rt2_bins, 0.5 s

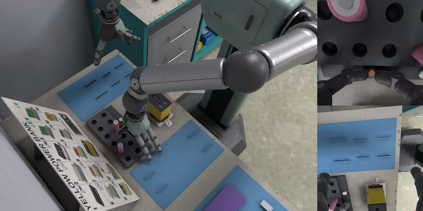R 438 -260 157, 0 0 -100, -100 0 0, 126, tips 0 -75 145, 23 103 129, 0 73 147, -23 101 130. L 554 -9 8, 0 0 -100, -5 -100 0, 7, tips 0 15 129, 23 -103 129, 0 -10 131, -23 -102 129. Base. Camera 853 336 968, -40 -34 -85, -72 69 6

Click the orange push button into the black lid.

0 128 128 128 128 128 128 40 128 139 128 128 128 128 128 117 129 128 128 128 122 125 153 128 128 146 255 128 127 128 128 136 133 128 129 128 128 135 133 128 128 128
